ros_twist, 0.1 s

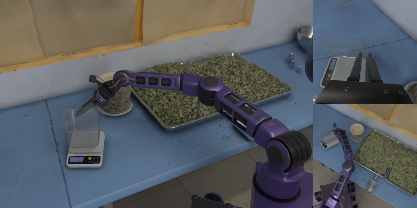R 824 -145 133, 70 33 -64, 34 -93 -11, 17. Camera 219 919 1001, 21 -80 -56, -96 -28 4

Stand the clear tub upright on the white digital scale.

twist: {linear: {x: -0.002, y: -0.001, z: -0.044}, angular: {x: 0.00, y: 0.00, z: 0.00}}
gripper: {position: 0.000}
